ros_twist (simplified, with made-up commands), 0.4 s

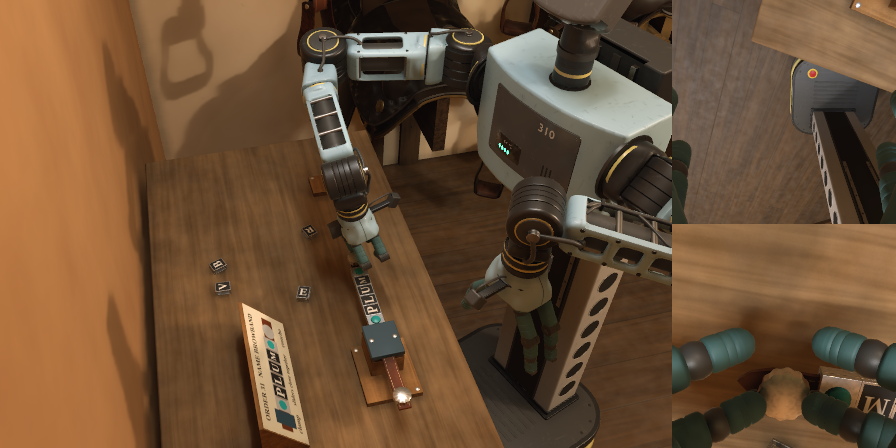R 380 -120 66, -21 3 -98, 16 99 0, 25, tips 19 -21 109, 19 21 109, -19 17 106, -19 -17 107. L 400 261 269, 0 0 -100, 0 -100 0, 112, tips 19 66 131, 19 -66 131, -19 -66 131, -19 66 131. Base. Camera 924 654 1071, -38 -61 -70, -84 54 -1

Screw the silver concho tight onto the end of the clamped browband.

right_twist: {linear: {x: 0.011, y: -0.037, z: 0.009}, angular: {x: 0.01, y: 0.00, z: 1.79}}
right_gripper: {position: 0.026}
right_thumb: {thumb_x: 0.000, thumb_y: 0.000, thumb_z: 0.000}
right_index: {index_x: 0.000, index_y: 0.000, index_z: 0.000}
right_middle: {middle_x: 0.000, middle_y: 0.016, middle_z: 0.013}
right_ring: {ring_x: 0.000, ring_y: -0.019, ring_z: 0.012}
left_twist: {linear: {x: 0.000, y: 0.001, z: 0.000}, angular: {x: 0.00, y: 0.00, z: 0.00}}
left_gripper: {position: 0.112}
left_thumb: {thumb_x: 0.000, thumb_y: 0.000, thumb_z: 0.000}
left_index: {index_x: 0.000, index_y: 0.000, index_z: 0.000}
left_middle: {middle_x: 0.000, middle_y: 0.000, middle_z: 0.000}
left_ring: {ring_x: 0.000, ring_y: 0.000, ring_z: 0.000}
cmd_vel: {linear: {x: 0.000, y: 0.000}, angular: {z: 0.000}}
